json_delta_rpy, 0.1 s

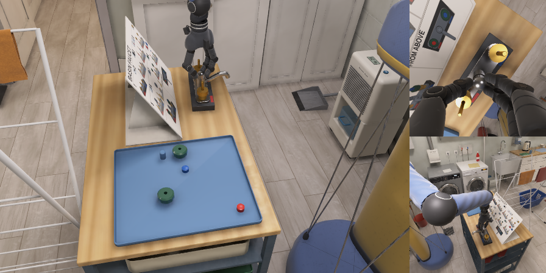R 516 -601 99, 0 0 -100, -96 -28 0, 22, tips 0 -21 177, 15 23 178, -15 23 178. Camera 881 475 837, -24 -68 -69, -94 34 0

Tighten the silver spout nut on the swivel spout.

{"arm": {"position": {"x": 0.4, "y": 0.0, "z": 0.2}, "rotation": {"roll": 0.1, "pitch": 0.1, "yaw": -10.3}, "grip": 0.02, "thumb": {"thumb_x": 0.0, "thumb_y": 6.5, "thumb_z": -2.8}, "index": {"index_x": 0.0, "index_y": -5.1, "index_z": -2.0}, "middle": {"middle_x": 0.0, "middle_y": -4.6, "middle_z": -2.7}}}
